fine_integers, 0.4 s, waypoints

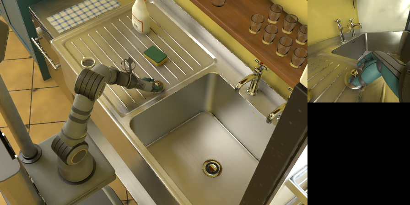R 527 115 925, 79 14 -60, 17 -99 0, 26, tips 13 12 105, 13 65 105, 5 37 62. Camera -120 -744 2275, 35 47 -81, 81 -59 1
52654,11462,92487,-27358,-2340,-13623,2643,1287,1192,10454,1313,6529,10524,517,3661,6241

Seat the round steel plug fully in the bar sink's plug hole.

53209,11561,91687,-27333,-2369,-13640,1040,1314,2037,10362,1337,5679,10439,518,3660,6143
